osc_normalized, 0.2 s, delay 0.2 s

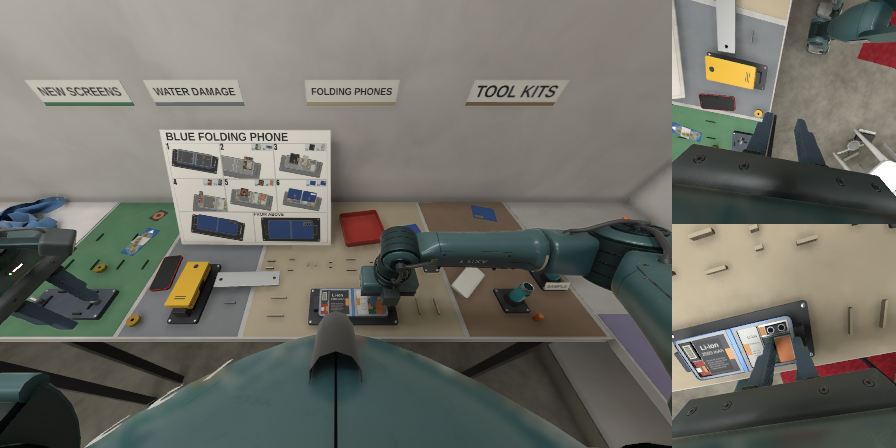R 350 -107 845, 2 1 -100, 0 -100 -1, 26. L 251 388 1031, 0 -1 -100, -100 1 0, 32. Base. Head 0 46. Camera 110 0 1357, 69 0 -72, 0 -100 0

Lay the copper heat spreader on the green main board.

[0.000, 0.001, 0.053, 0.000, 0.000, 0.000, 0.53, 0.000, 0.000, 0.000, 0.000, 0.000, 0.000, 0.42, 0.000, 0.000, 0.000, 0.000, 0.000]
